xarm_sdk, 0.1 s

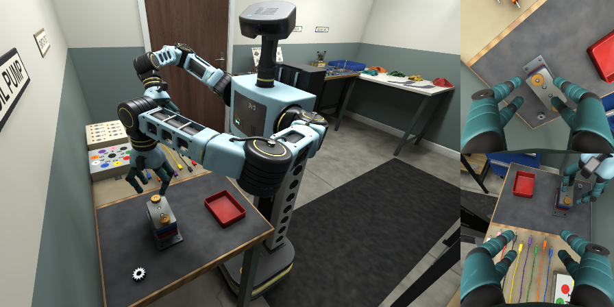R 406 -112 210, -1 58 -82, 97 19 12, 69, tips 19 -43 131, 19 43 131, -19 43 131, -19 -43 131. L 508 89 130, 0 0 -100, -82 57 -1, 46, tips 19 32 131, 19 -31 131, -19 -31 131, -19 31 131. Base. Camera 570 584 546, -45 -71 -54, -86 51 5
right.set_servo_cartesian([406.5, -111.6, 209.8, 171.4, -34.4, 105.7])
right.set_gripper_position(526)
right.move_thumb(18.6, -42.6, 131.2)
right.move_index(18.6, 42.7, 131.5)
right.move_middle(-18.6, 42.7, 131.5)
right.move_ring(-18.6, -42.7, 131.5)
left.set_servo_cartesian([508.0, 88.8, 129.7, -179.7, -0.1, -124.5])
left.set_gripper_position(351)
left.move_thumb(18.6, 31.5, 131.3)
left.move_index(18.6, -30.8, 131.2)
left.move_middle(-18.6, -30.8, 131.2)
left.move_ring(-18.6, 31.0, 131.2)
base.move(0.0, 0.0, 0.0)

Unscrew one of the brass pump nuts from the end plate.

right.set_servo_cartesian([406.5, -111.7, 209.8, 171.4, -34.4, 105.7])
right.set_gripper_position(529)
right.move_thumb(18.6, -42.9, 131.2)
right.move_index(18.6, 43.1, 131.5)
right.move_middle(-18.6, 43.1, 131.5)
right.move_ring(-18.6, -43.1, 131.5)
left.set_servo_cartesian([508.0, 89.0, 125.6, -179.7, -0.1, -126.0])
left.set_gripper_position(342)
left.move_thumb(18.6, 29.0, 131.3)
left.move_index(18.6, -28.5, 131.2)
left.move_middle(-18.6, -28.5, 131.2)
left.move_ring(-18.6, 28.7, 131.3)
base.move(-0.1, 0.0, 0.0)
